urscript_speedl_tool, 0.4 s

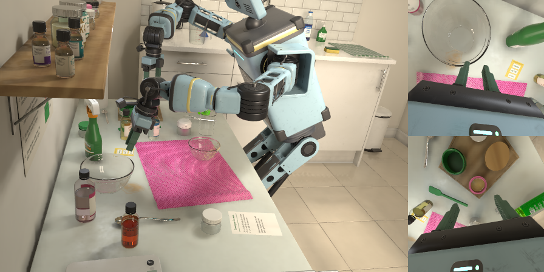R -174 542 1647, 1 100 1, 43 -1 90, 81. L -183 592 1132, -33 94 -8, -24 -1 97, 30. Base. Camera 714, 5 43 90, 99 -10 0

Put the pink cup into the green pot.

speedl(in_tool([0.005, 0.011, 0.066, 0.00, 0.00, 0.00]), a=5) # right
rq_move(68) # right
speedl(in_tool([0.000, 0.000, 0.000, 0.00, 0.00, 0.00]), a=5) # left
rq_move(186) # left
set_base([0.000, 0.000, 0.000])
